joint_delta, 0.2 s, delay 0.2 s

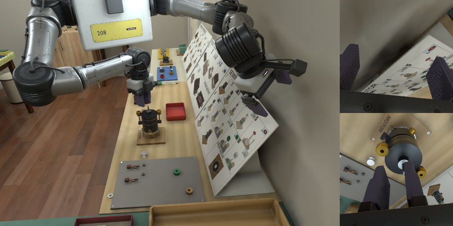R joints 67 15 -96 123 64 -91 82, 306 18 979, 1 1 -100, -45 89 1, 23. L joints 83 18 -82 56 46 -107 -139, 702 254 1131, 11 60 -79, 21 -79 -57, 94. Torso joints 522. Base. Camera 1088 -167 1415, -79 30 -53, 38 92 -5

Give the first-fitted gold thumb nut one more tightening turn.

R549480459487518553147500 B500500500
